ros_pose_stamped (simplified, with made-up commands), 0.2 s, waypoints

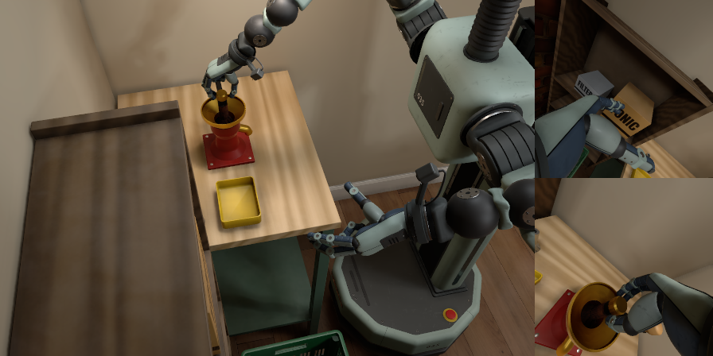R 567 -209 1007, 1 0 -100, 97 -24 1, 32, tips 12 17 104, 20 62 105, 5 62 105, -9 34 55. L 451 312 1197, 57 -79 -22, -71 -61 35, 81, tips 13 11 103, 20 -89 104, 5 -89 105, -9 -33 56. Base. Camera 623 716 1833, -11 -61 -78, -98 20 -2
right_pose: {position: {x: 0.5673, y: -0.2095, z: 1.0075}, orientation: {x: 0.786, y: 0.618, z: 0.003, w: 0.002}}
right_gripper: {position: 0.0324}
right_thumb: {thumb_x: 0.0123, thumb_y: 0.0169, thumb_z: 0.1044}
right_index: {index_x: 0.0204, index_y: 0.0618, index_z: 0.1053}
right_middle: {middle_x: 0.0053, middle_y: 0.0620, middle_z: 0.1052}
right_ring: {ring_x: -0.0086, ring_y: 0.0338, ring_z: 0.0548}
left_pose: {position: {x: 0.4509, y: 0.3117, z: 1.1973}, orientation: {x: 0.748, y: -0.225, z: 0.493, w: 0.382}}
left_gripper: {position: 0.0806}
left_thumb: {thumb_x: 0.0126, thumb_y: 0.0106, thumb_z: 0.1032}
left_index: {index_x: 0.0198, index_y: -0.0889, index_z: 0.1043}
left_middle: {middle_x: 0.0053, middle_y: -0.0894, middle_z: 0.1053}
left_ring: {ring_x: -0.0087, ring_y: -0.0333, ring_z: 0.0556}
base: {forward: 0.0000, left: 0.0000, turn_left: 0.000}

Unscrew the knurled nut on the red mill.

right_pose: {position: {x: 0.5685, y: -0.2098, z: 1.0073}, orientation: {x: 0.905, y: 0.426, z: 0.003, w: 0.001}}
right_gripper: {position: 0.0315}
right_thumb: {thumb_x: 0.0123, thumb_y: 0.0184, thumb_z: 0.1044}
right_index: {index_x: 0.0204, index_y: 0.0597, index_z: 0.1053}
right_middle: {middle_x: 0.0052, middle_y: 0.0606, middle_z: 0.1052}
right_ring: {ring_x: -0.0086, ring_y: 0.0340, ring_z: 0.0551}
left_pose: {position: {x: 0.4510, y: 0.3116, z: 1.1974}, orientation: {x: 0.748, y: -0.225, z: 0.493, w: 0.382}}
left_thumb: {thumb_x: 0.0126, thumb_y: 0.0103, thumb_z: 0.1033}
left_index: {index_x: 0.0199, index_y: -0.0890, index_z: 0.1043}
left_middle: {middle_x: 0.0049, middle_y: -0.0895, middle_z: 0.1053}
left_ring: {ring_x: -0.0087, ring_y: -0.0333, ring_z: 0.0555}
base: {forward: -0.0001, left: 0.0002, turn_left: 0.000}
